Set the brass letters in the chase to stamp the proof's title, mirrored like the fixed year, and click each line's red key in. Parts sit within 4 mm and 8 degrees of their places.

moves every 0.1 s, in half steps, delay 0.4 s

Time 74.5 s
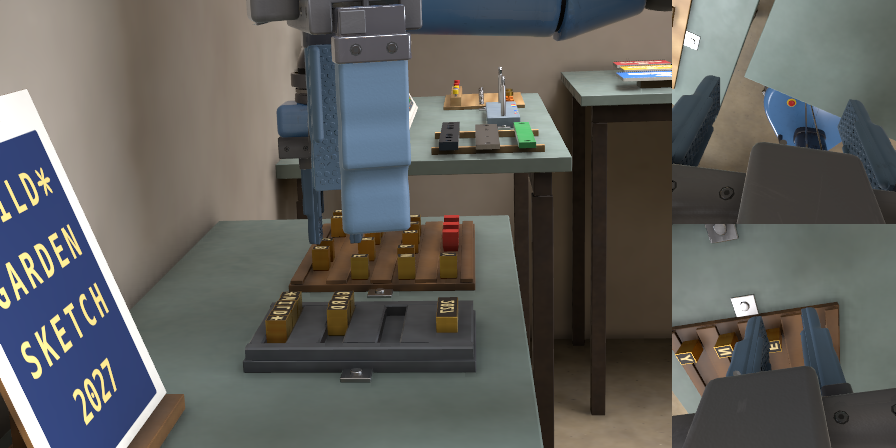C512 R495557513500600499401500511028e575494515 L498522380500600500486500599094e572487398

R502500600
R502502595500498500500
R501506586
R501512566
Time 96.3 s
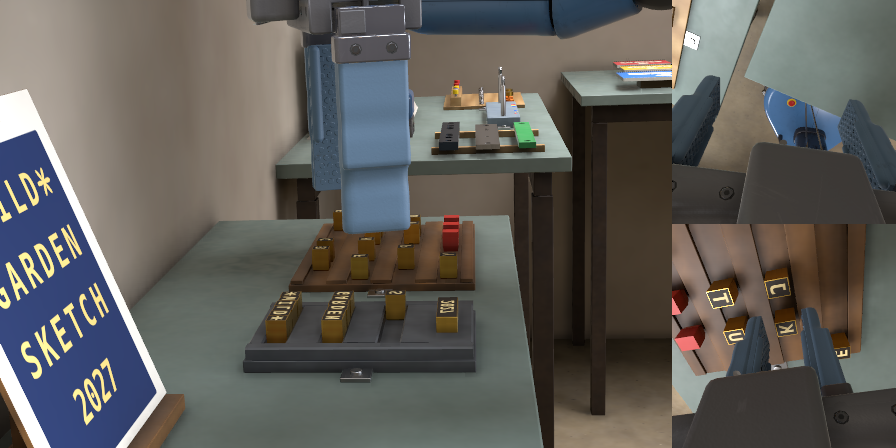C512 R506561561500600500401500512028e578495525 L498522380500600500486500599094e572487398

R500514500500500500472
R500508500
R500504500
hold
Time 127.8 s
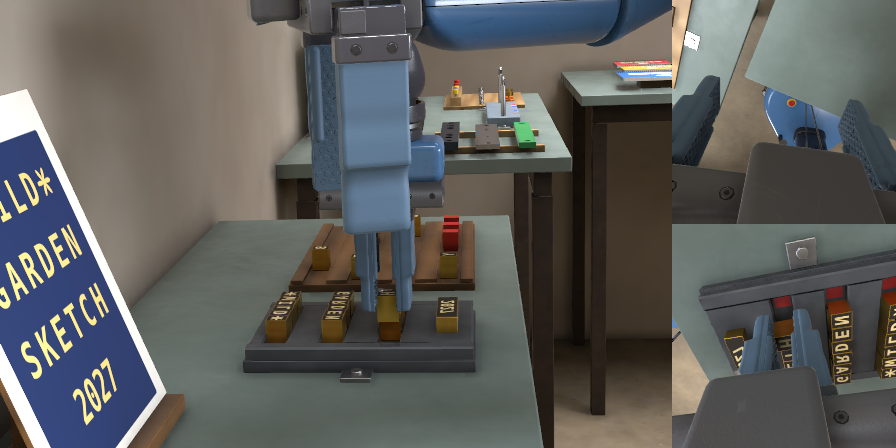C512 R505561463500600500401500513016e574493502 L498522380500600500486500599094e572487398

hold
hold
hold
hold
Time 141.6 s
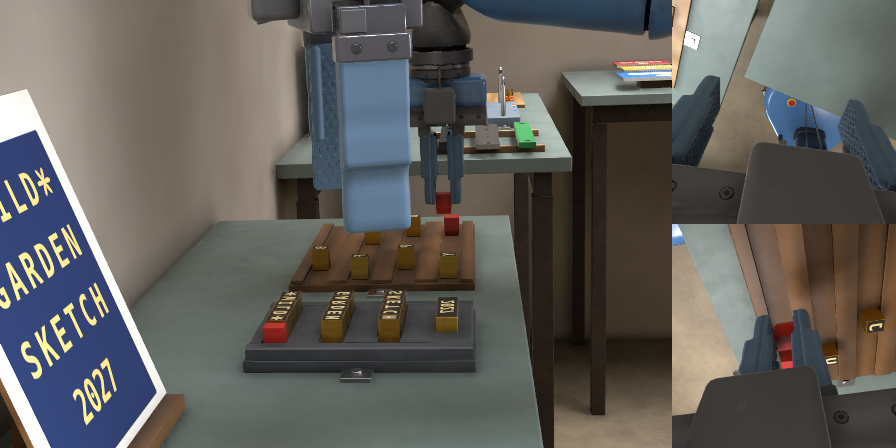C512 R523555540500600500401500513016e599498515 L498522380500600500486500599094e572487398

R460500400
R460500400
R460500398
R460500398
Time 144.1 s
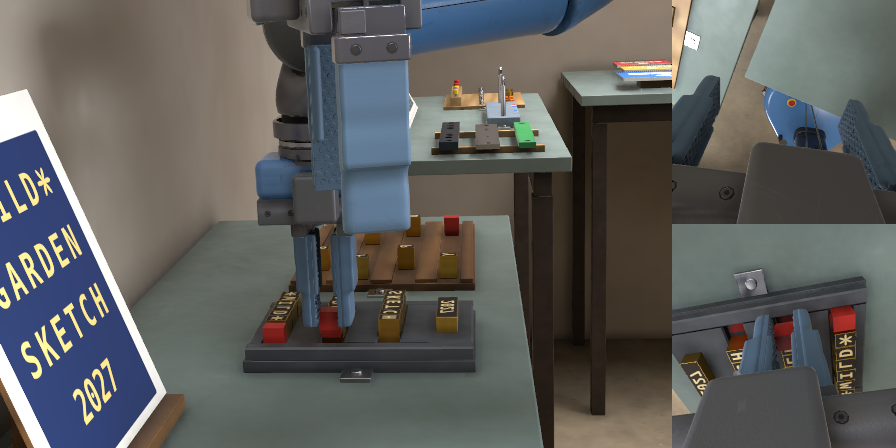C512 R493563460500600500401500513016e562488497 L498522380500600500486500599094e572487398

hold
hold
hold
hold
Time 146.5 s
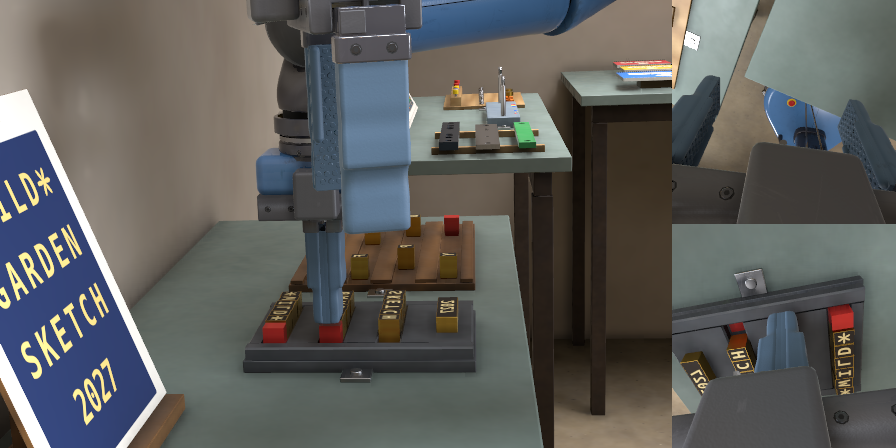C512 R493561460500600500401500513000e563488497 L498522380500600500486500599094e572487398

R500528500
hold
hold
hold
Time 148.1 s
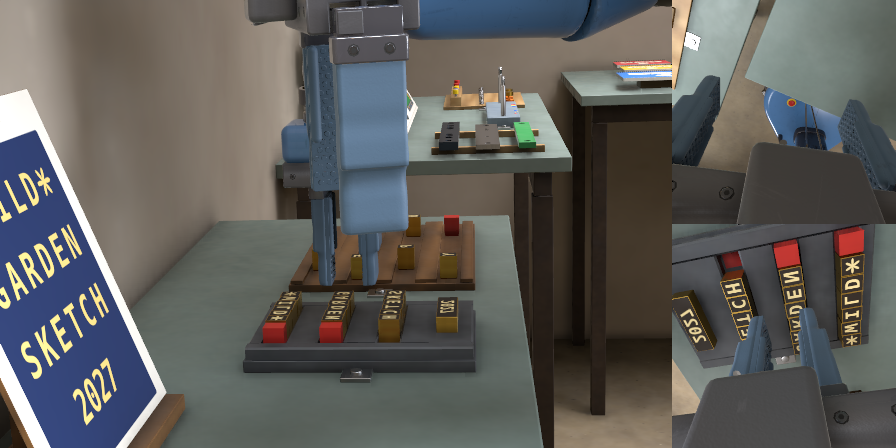C512 R499557476499600500401499513028e572493504 L498522380500600500486500599094e572487398

R536500595
R536498595
R536500595
R534500597
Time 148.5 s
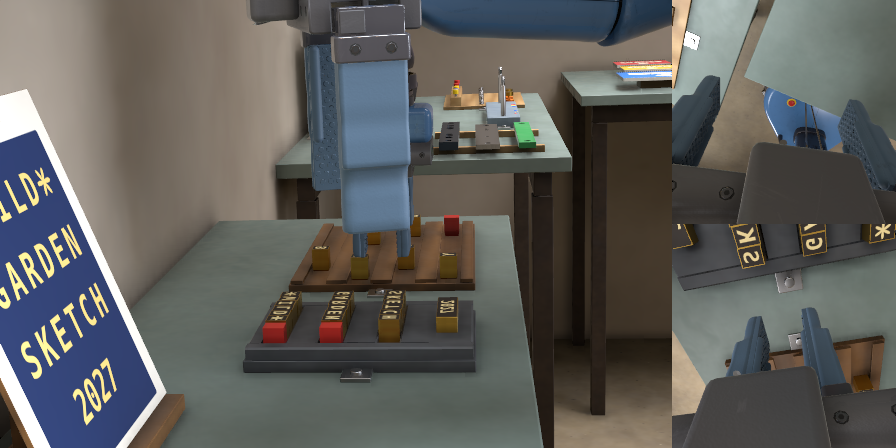C512 R506557498499600500401499513028e584496512 L498522380500600500486500599094e572487398

R534500597
R534500595
R534500595
R534502595500500498500
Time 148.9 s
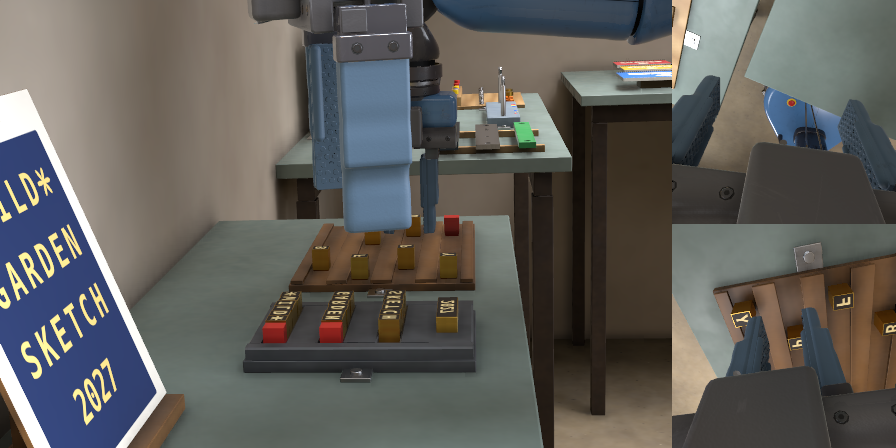C512 R514557519499600500401499513028e593497515 L498522380500600500486500599094e572487398

R533504591
R527508583
R521514562
R513520539
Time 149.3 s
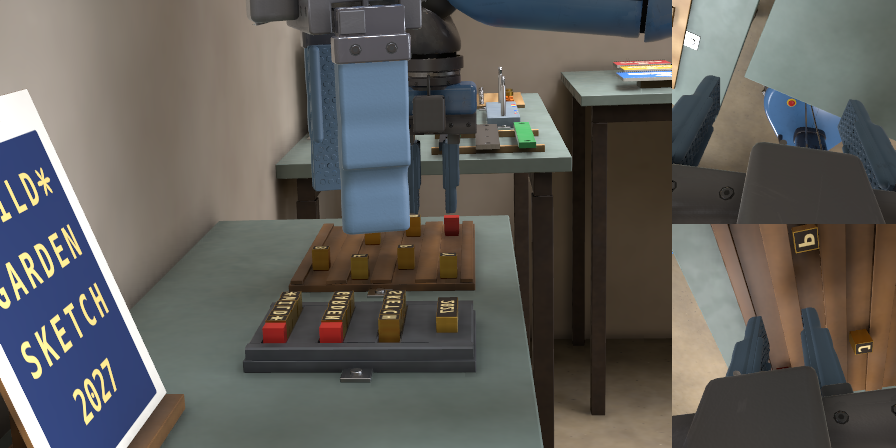C512 R522557541499600500401499513028e598498515 L498522380500600500486500599094e572487398

R506514521
hold
hold
hold
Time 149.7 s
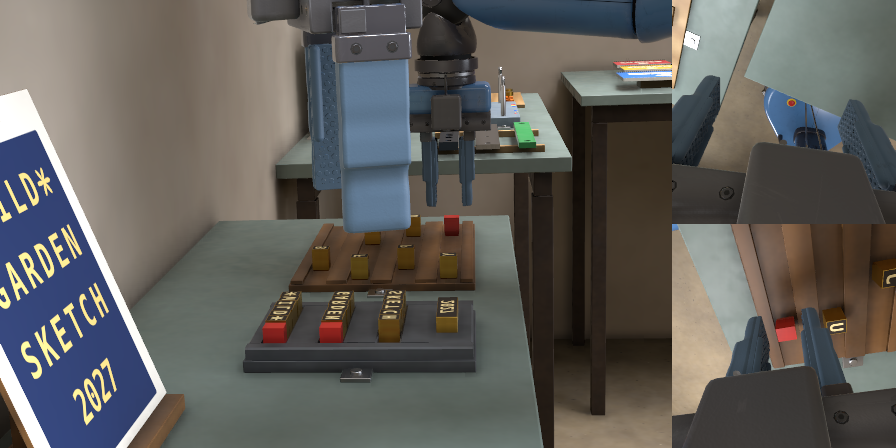C512 R527560556500600499401500513028e596497516 L498522380500600500486500599094e572487398

R498510498
R498522498
R500522500
R500514500500500500472
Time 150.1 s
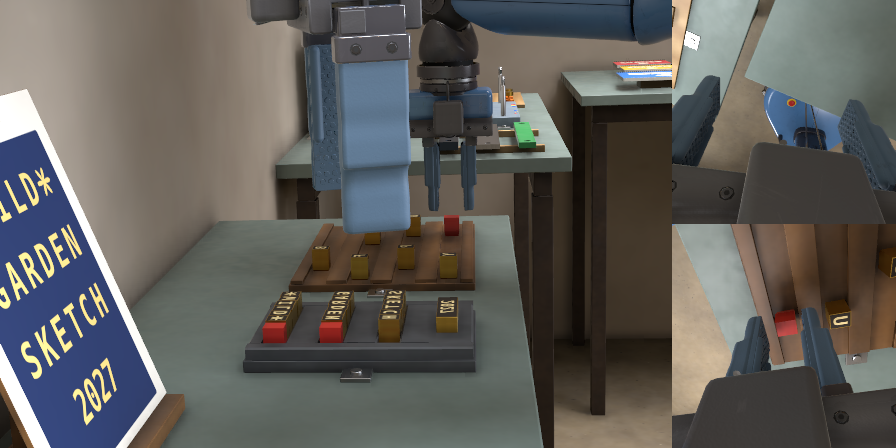C512 R528561558500600500401500513028e596497517 L498522380500600500486500599094e572487398

R500508500
R500506500
hold
hold
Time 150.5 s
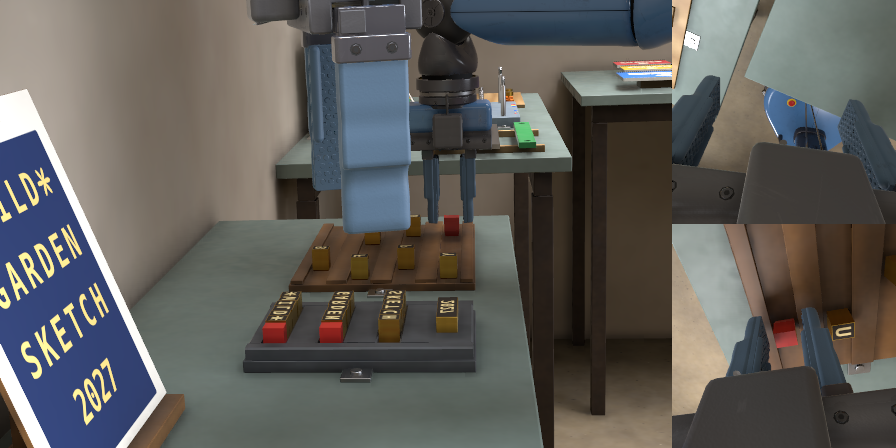C512 R528565558500600500401500513028e596497517 L498522380500600500486500599094e572487398

hold
hold
hold
hold
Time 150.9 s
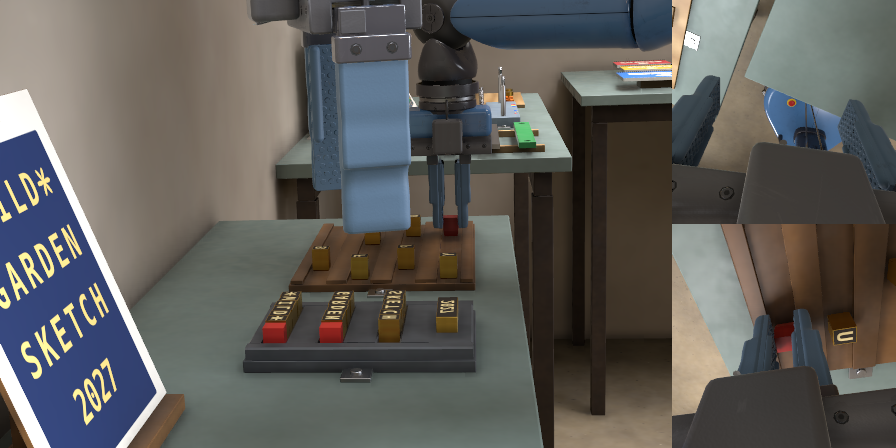C512 R528566558500600500401500513016e595497517 L498522380500600500486500599094e572487398

R500478500
R498458494
R492452473
R486454447
R482470422
R478490406
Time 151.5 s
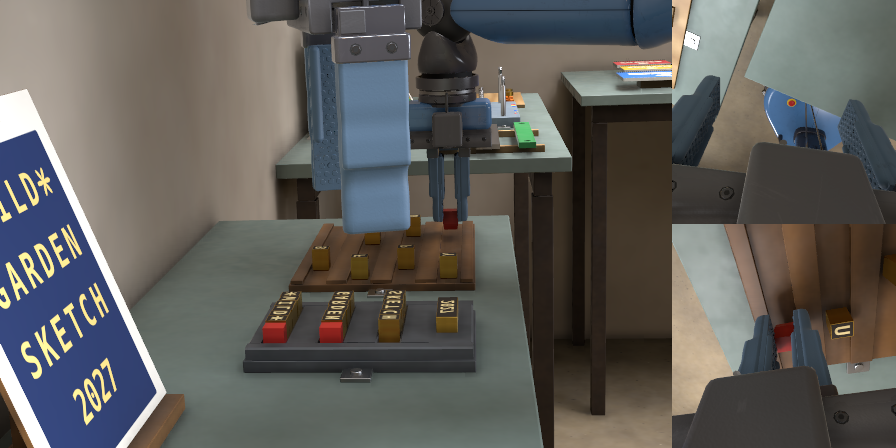C512 R527563558500600500401500513016e596497517 L498522380500600500486500599094e572487398

R476498400
R476500400
R476502400
R474502400
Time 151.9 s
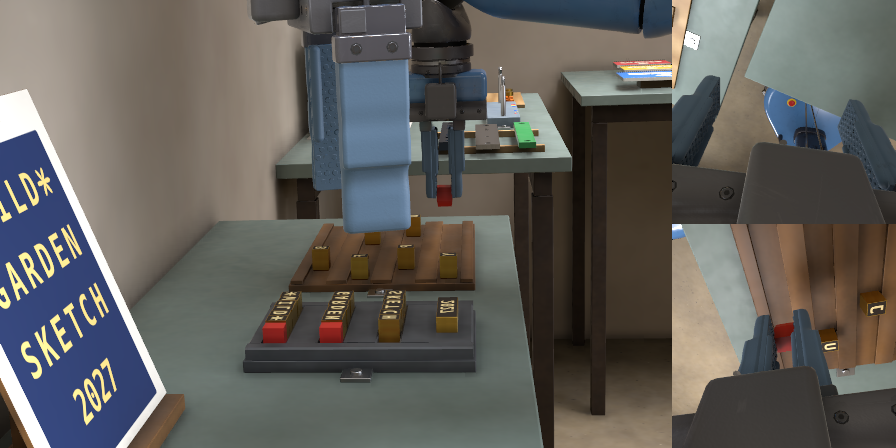C512 R524555544500600501401500513016e598498515 L498522380500600500486500599094e572487398

R474500400
R474500400
R474500400
R474500400
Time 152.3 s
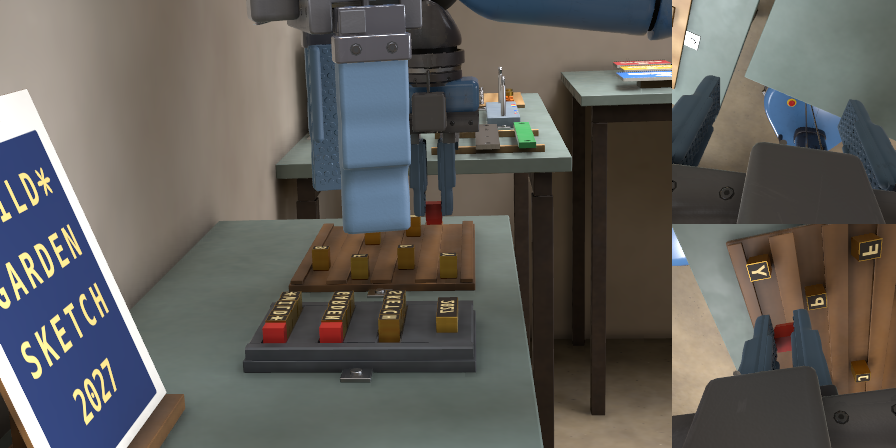C512 R519555522500600501401500513016e599498515 L498522380500600500486500599094e572487398

R476500400
R474500400
R474500400
R474500400
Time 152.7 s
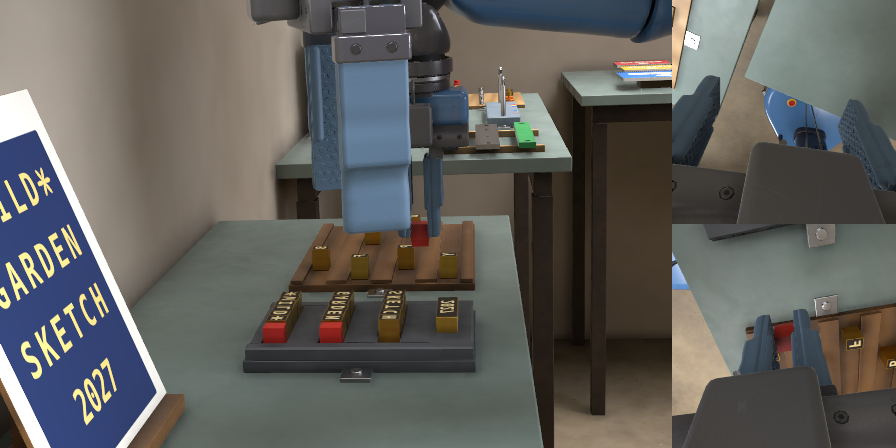C512 R514555500500600501401500513016e593497514 L498522380500600500486500599094e572487398

R476502404
R479504414
R485510437
R489514457
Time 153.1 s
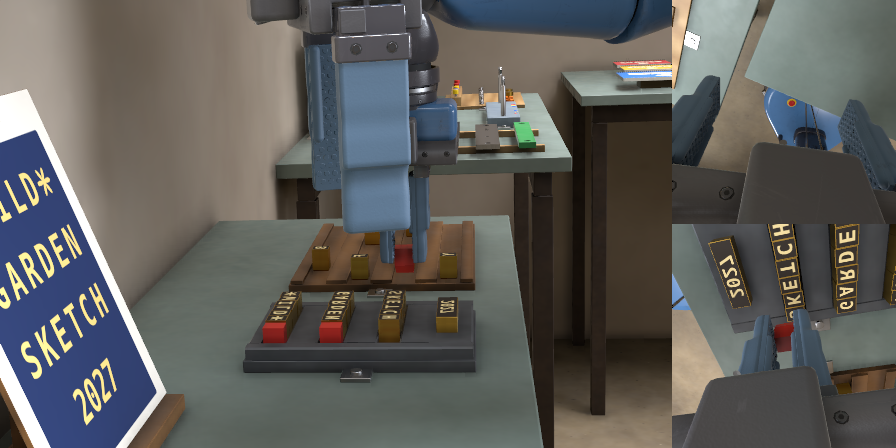C512 R509555477500600501401500513016e584496509 L498522380500600500486500599094e572487398

R494510479
R500504496
R502500500
hold
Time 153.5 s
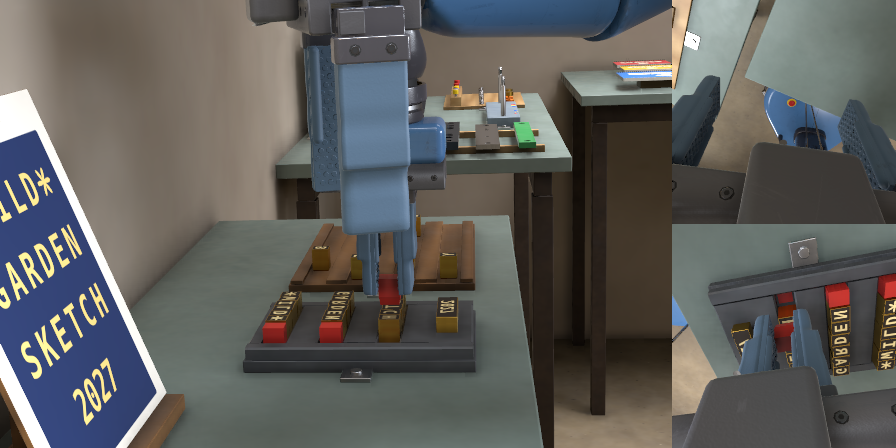C512 R505557460501600500401500513016e574493501 L498522380500600500486500599094e572487398

R500502500
R498516500
R498528500
R500528502
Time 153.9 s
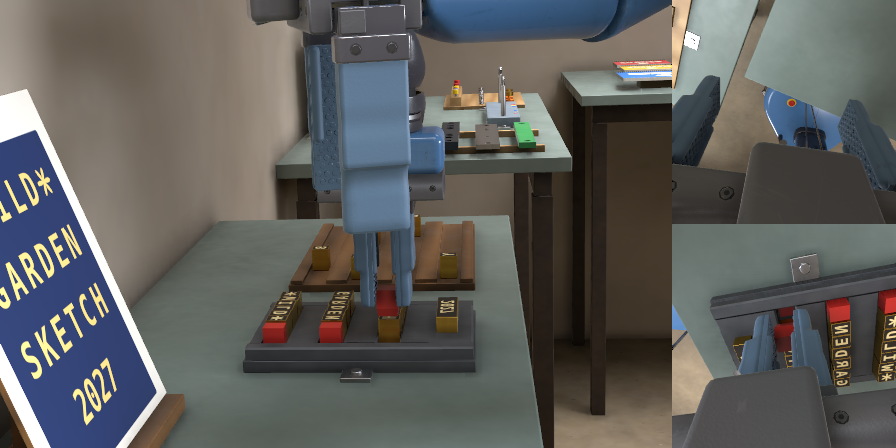C512 R505558459500600500401500513016e573493500 L498522380500600500486500599094e572487398

R500520502
R500514500
R502508500500500502517
R502504500
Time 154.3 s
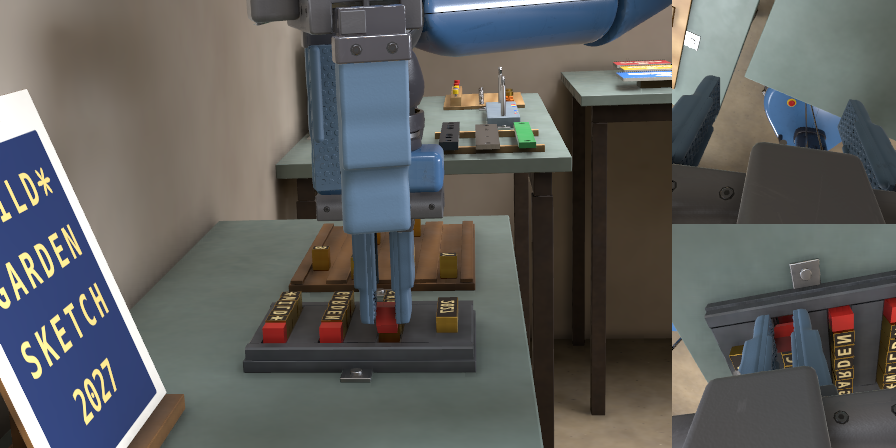C512 R504562459500600500401500513016e572492500 L498522380500600500486500599094e572487398

hold
hold
hold
hold
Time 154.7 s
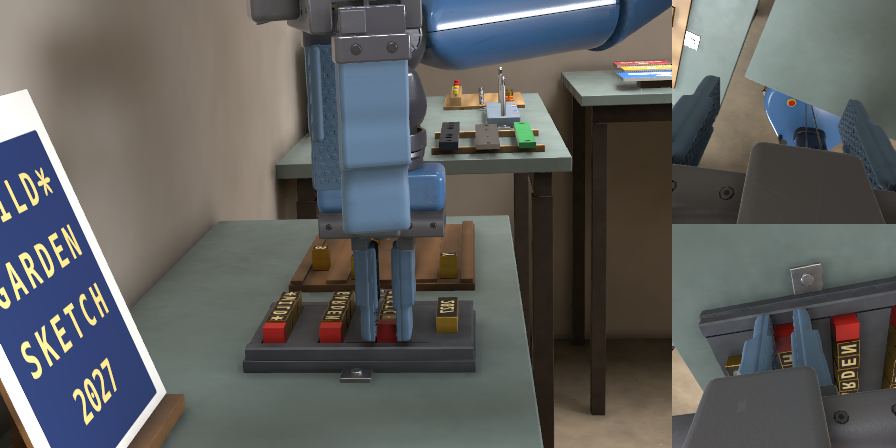C512 R504565459500600500401500513016e572492500 L498522380500600500486500599094e572487398

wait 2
R500484500
R500472500500500500467
R500480500
hold
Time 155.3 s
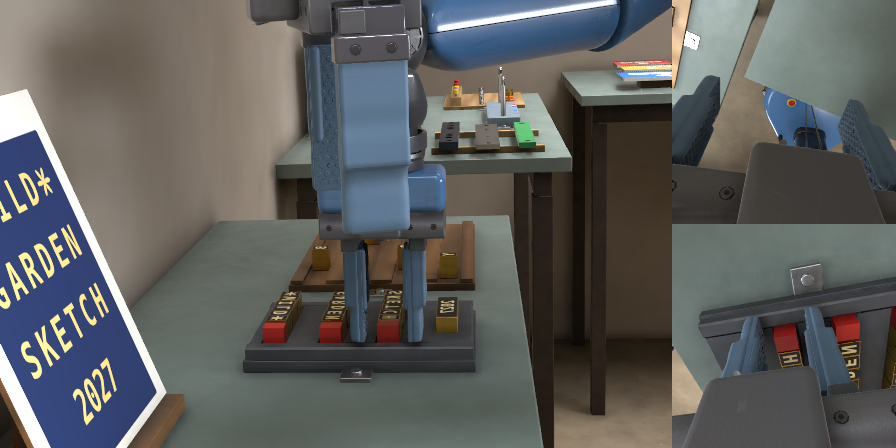C512 R504565459500600500401500513033e572492500 L498522380500600500486500599094e572487398

hold
hold
hold
hold
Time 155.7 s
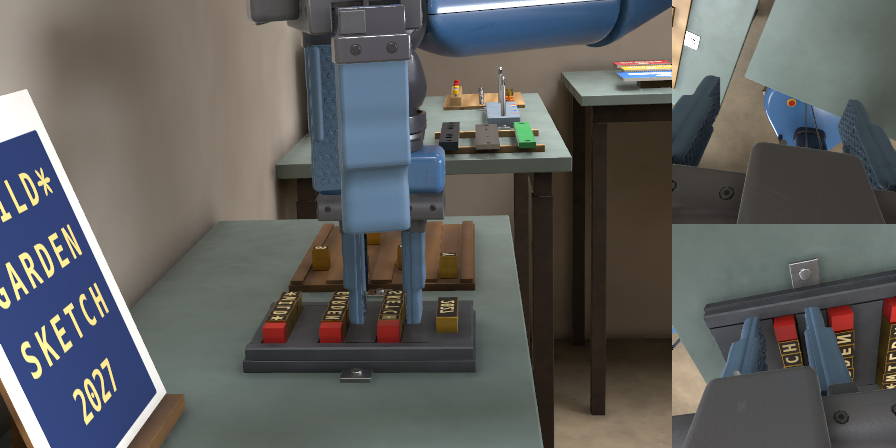C512 R504561459499600500401499513033e573493500 L498522380500600500486500599094e572487398

hold
hold
R500506500
R500514500
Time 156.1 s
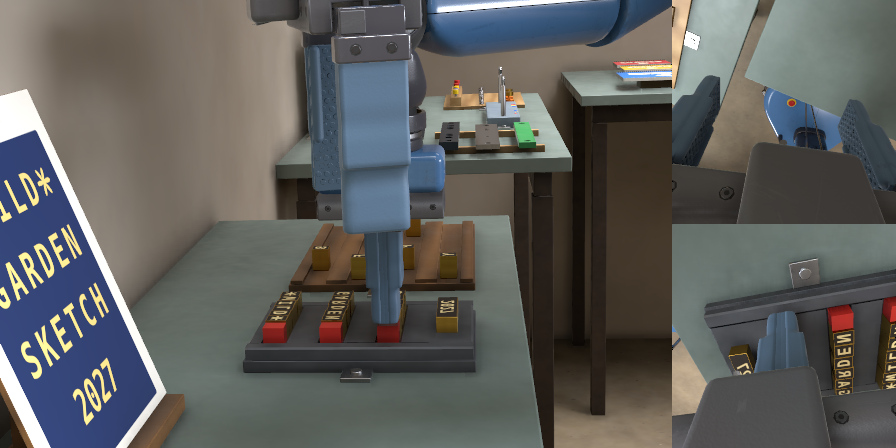C512 R504561459500600500401500513000e573493500 L498522380500600500486500599094e572487398

R500516500
R500516500
R502522500
R502528500
hold
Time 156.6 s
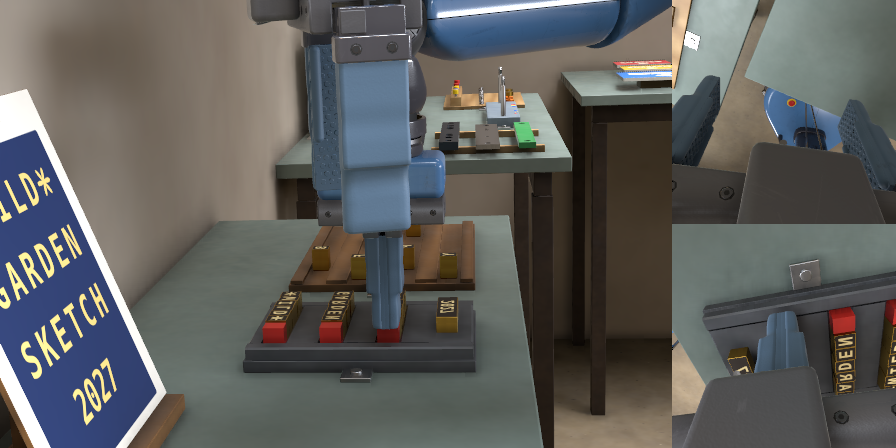C512 R504563459500600500401500513000e572492500 L498522380500600500486500599094e572487398

R502530502
hold
hold
R500496500
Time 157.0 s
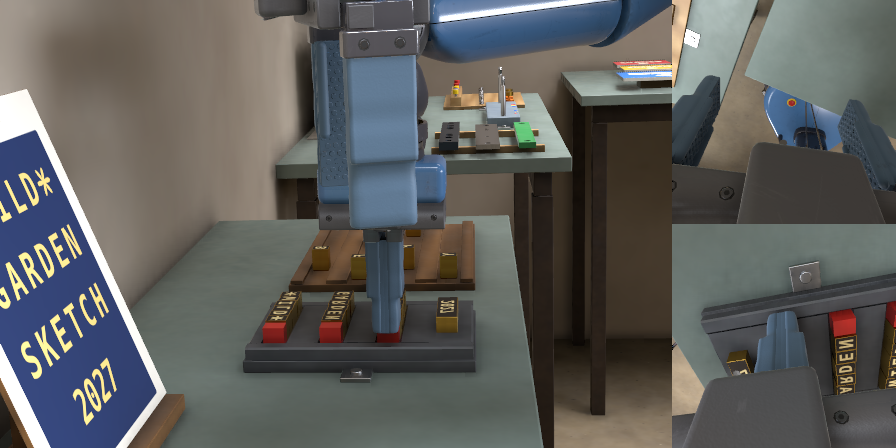C512 R504563459499600500401499513000e572492499 L499522380500600500486500599094e572487398

R500464502500500500540
R495432508500500502540
R496422520500500502540
R495428542500500500540
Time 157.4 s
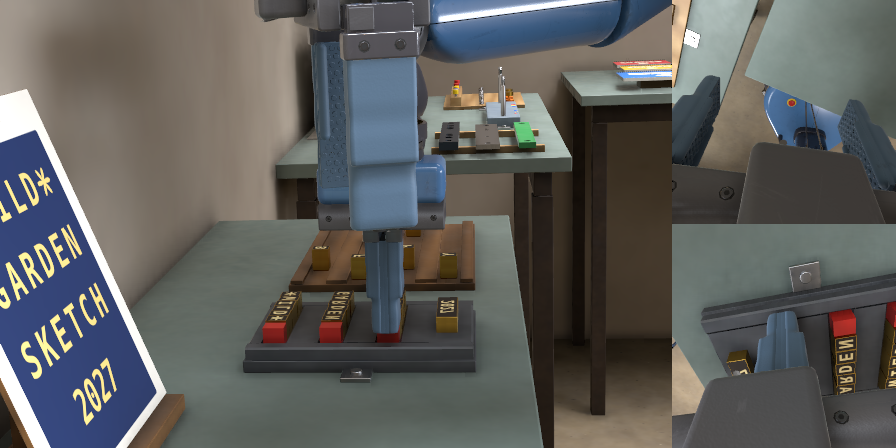C512 R504563459499600501401499513000e572492499 L499522380500600500486500599094e572487398

R489440563500500500540
R484456573500500500540
R480472571500500498540
R483486557500500498540
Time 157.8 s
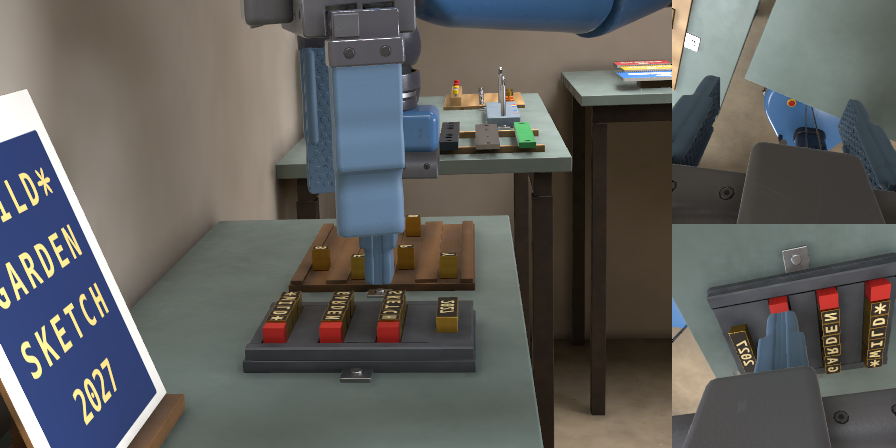C512 R503552461499600501401499513005e573493501 L498522380500600500486500599094e572487398

R489492539502500500532
R496496520
R502498506
hold
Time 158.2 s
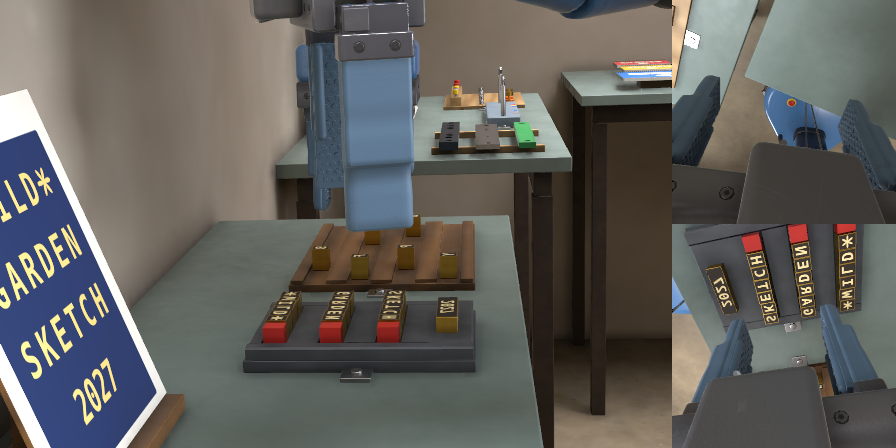C512 R500541475499600500401499513062e574494505 L498522380500600500486500599094e572487398

hold
hold
hold
hold
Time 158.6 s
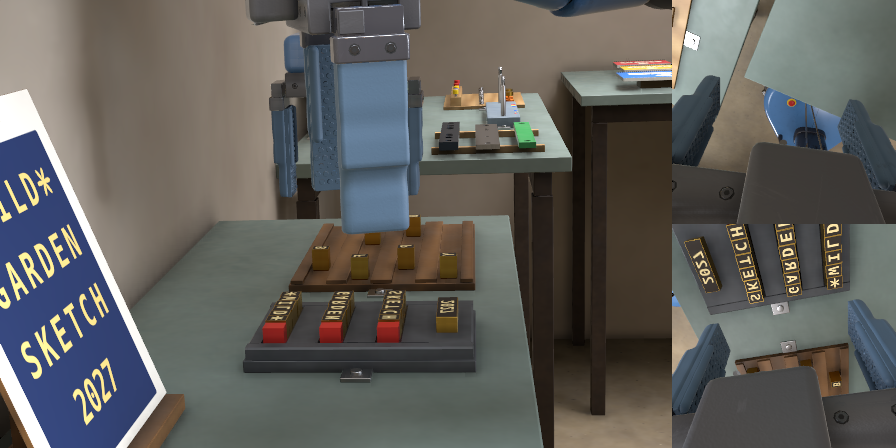C512 R499540481499600501401499512094e574494507 L498522380500600500486500599094e572487398

hold
hold
hold
hold
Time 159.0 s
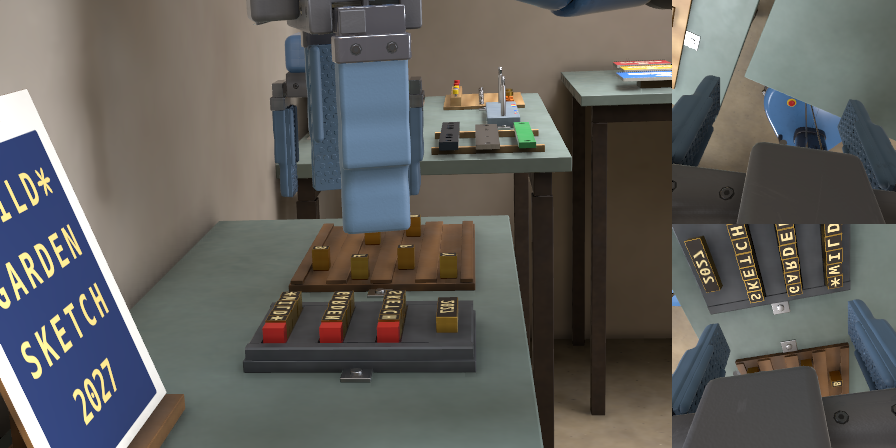C512 R499540481499600501401499512094e574494507 L498522380500600500486500599094e572487398

hold
hold
hold
hold
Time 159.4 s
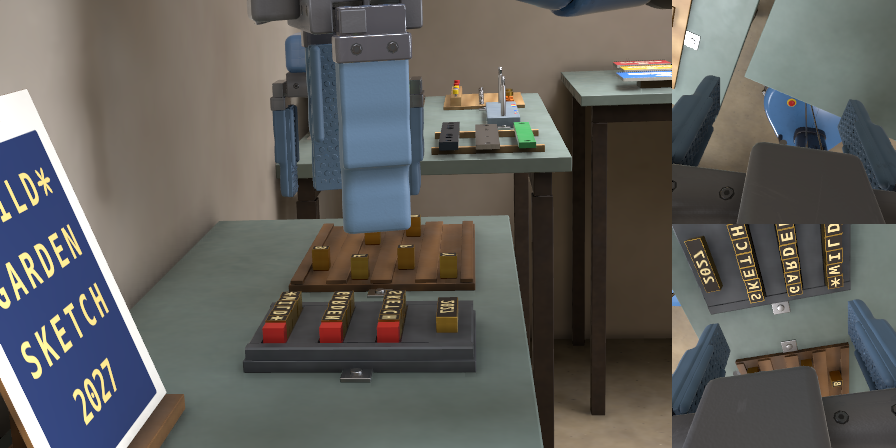C512 R499540481499600501401499513094e574494507 L498522380500600500486500599094e572487398

hold
hold
hold
hold
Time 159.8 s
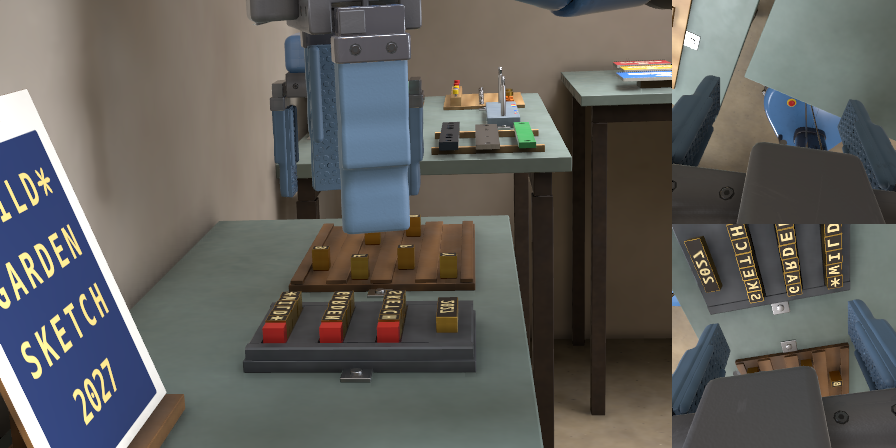C512 R499540481499600501401499513094e574494507 L498522380500600500486500599094e572487398

done
